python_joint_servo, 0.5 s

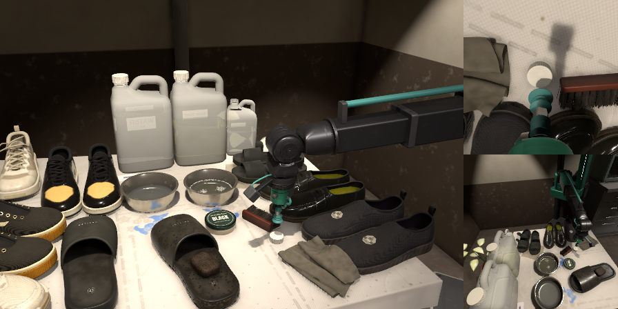R joints -39 84 146 146 0 -84 -44, 648 484 55, 0 0 -100, 99 -12 0, 40. Torso joints 523. Camera 397 1209 573, 42 -81 -42, -89 -47 2
arm.servo_j([-0.680, 1.473, 0.146, 0.146, -0.002, -1.471, -0.770])
arm.gripper.move(0.040)
torso.move(0.523)

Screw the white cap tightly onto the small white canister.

arm.servo_j([-0.682, 1.424, 0.148, 0.148, -0.002, -1.422, -0.768])
arm.gripper.move(0.000)
